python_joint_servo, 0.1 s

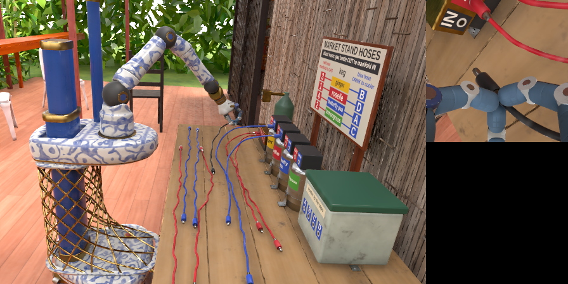R joints -45 41 -16 99 144 -6 60, 616 297 94, 60 13 -79, -78 -14 -62, 3, tips 0 -7 129, 11 4 132, -9 5 132. Torso joints 500. Base. Camera 383 -1339 606, 7 93 -36, 100 -4 7
arm.servo_j([-0.779, 0.719, -0.274, 1.733, 2.506, -0.112, 1.053])
arm.gripper.move(0.003)
arm.move_thumb(0.000, -0.007, 0.129)
arm.move_index(0.011, 0.004, 0.132)
arm.move_middle(-0.009, 0.005, 0.132)
torso.move(0.500)
base.move(0.000, 0.000, 0.000)

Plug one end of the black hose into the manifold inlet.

arm.servo_j([-0.762, 0.815, -0.263, 1.579, 2.439, -0.251, 1.241])
arm.gripper.move(0.000)
arm.move_thumb(0.000, -0.004, 0.128)
arm.move_index(0.000, 0.000, 0.125)
arm.move_middle(0.001, 0.000, 0.124)
